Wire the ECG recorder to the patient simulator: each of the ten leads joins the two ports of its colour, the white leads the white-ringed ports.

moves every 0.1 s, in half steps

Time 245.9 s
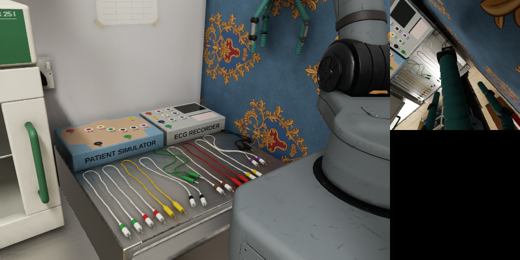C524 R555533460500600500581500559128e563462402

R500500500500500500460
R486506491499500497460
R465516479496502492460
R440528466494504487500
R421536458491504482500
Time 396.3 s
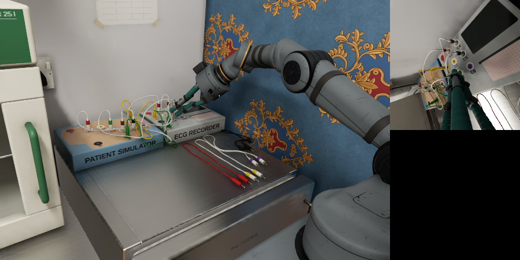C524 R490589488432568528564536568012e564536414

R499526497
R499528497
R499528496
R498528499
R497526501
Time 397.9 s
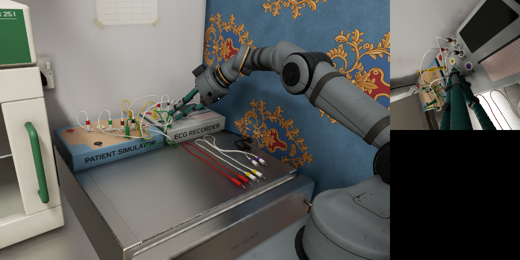C524 R490592488432568528564536568019e564537414

R505492498498500499500
R515476493499500497500
R528464486494504492500
R535458478485508482500
R540456469479510474500
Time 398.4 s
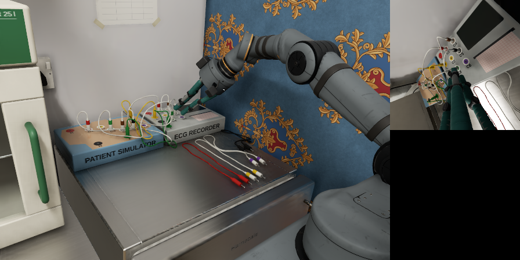C524 R496585485438574526568535564019e565529413

R547458461478512471500
R551464452480514472500
R551470446480512472500
R548478440478512471500
R547486438476512471500e486468487
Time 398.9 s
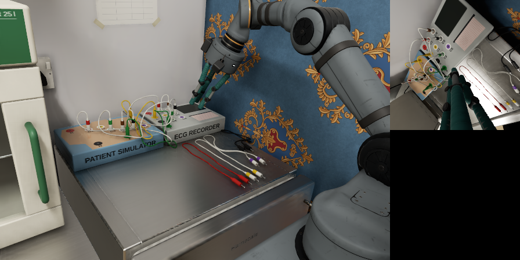C524 R509575472461591516583527549019e563513407

R544494433478512471500e486480485
R545502431478512471500e486480485
R541508430478512471500
R539516431476512471500
R537522430476510471500
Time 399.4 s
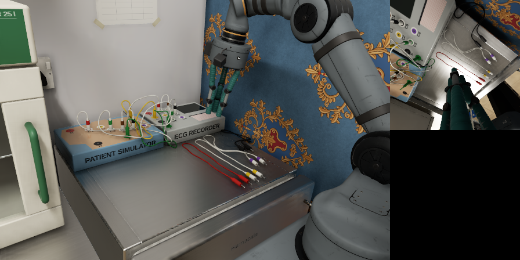C524 R520576453486599500593513535019e560507403

R535526430478510473500
R532532431478512473500
R532538433478512471500
R527540441478512471500
R524540449478512471500
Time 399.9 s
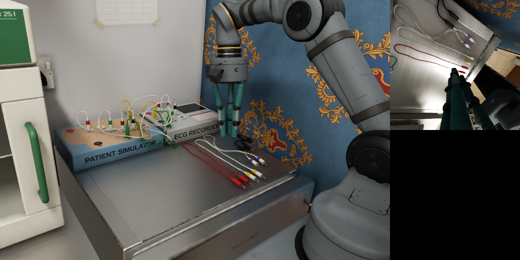C524 R529585435510598481597495523019e555507402

R520538460478512473500
R514534471478512473500e460538537
R508528482483510477500
R506522489488506485500
R505514493494502492500
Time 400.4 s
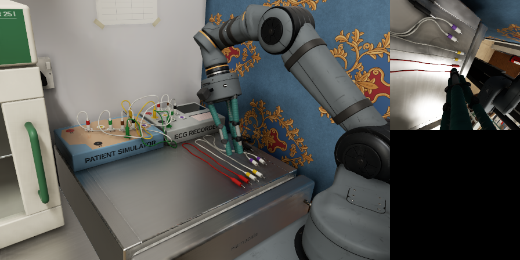C524 R533594428527589463596478516019e547515410

R503506497
R501502498500500500500
hold
hold
hold
R507514492492500493500
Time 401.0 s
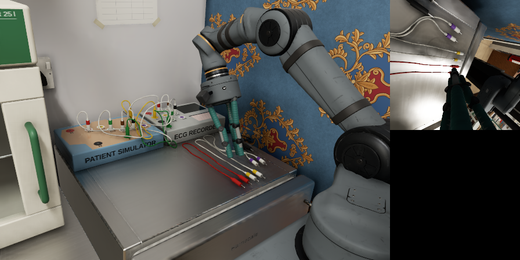C524 R533595427528588462596477516019e546516410

R514530484481502487500
R515540482476502483500
R515540482477500481500
R512536485480500485500
R508532490487500489500
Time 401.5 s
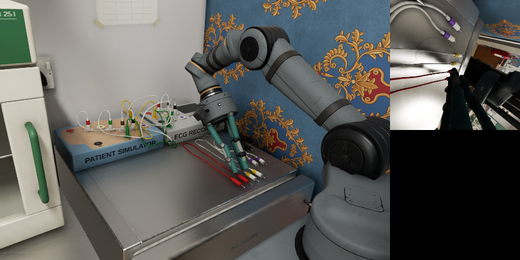C524 R537604423539574445592467521019e538526419

R506524496
R503516497498500499500
hold
hold
hold
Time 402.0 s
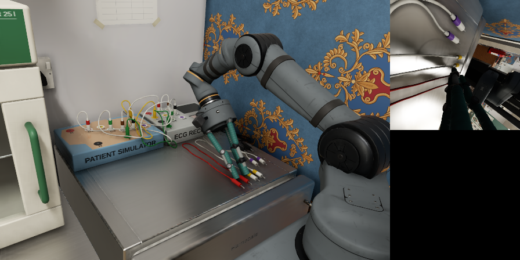C524 R537608422541571443591465522019e537530421

hold
hold
hold
hold
hold
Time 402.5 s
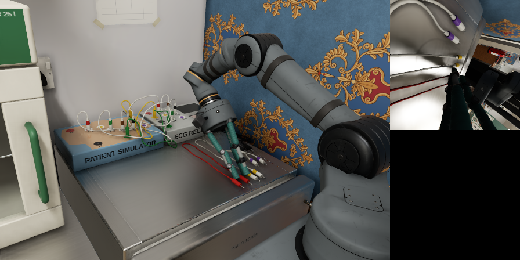C524 R537608422541571443591465522019e537530421

hold
hold
hold
hold
hold
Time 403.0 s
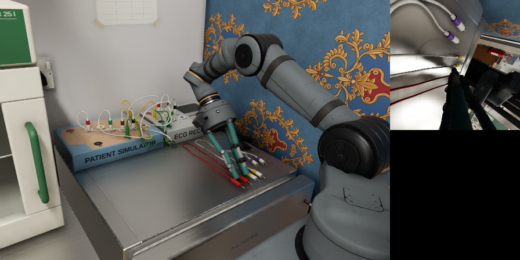C524 R537608422541572443591465522019e537530421

hold
hold
hold
hold
R501506498500500500490
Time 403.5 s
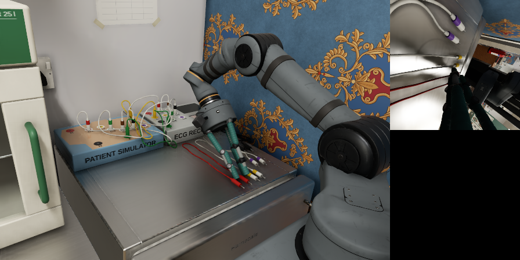C524 R537608422541572443591465522019e537530421

R501506498500500500490
R501506498500500500490
R504504499500500500493
R504502499500500500493
R504502499500500500493
